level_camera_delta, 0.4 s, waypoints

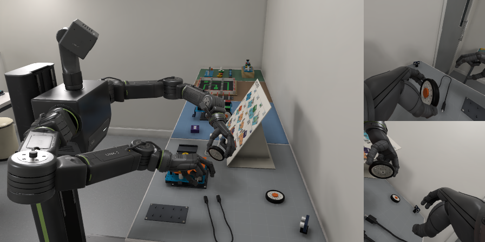R 56 500 766, 57 82 1, 82 -57 1, 44, tips 13 11 104, 20 68 106, 5 68 105, -8 34 55, -18 33 50. L 116 500 928, -41 71 -57, -81 0 58, 57, tips 12 -6 105, 20 -76 105, 5 -75 105, -9 -35 47, -18 -34 43. Base. Camera 645, -1 38 92, 100 1 0

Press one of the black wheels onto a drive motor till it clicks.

R498499500500500500501t500500500i500500500r500500500l500500500 L499499500500500500485t503469494i499516499m500517497r500500500l500500500 B475472588
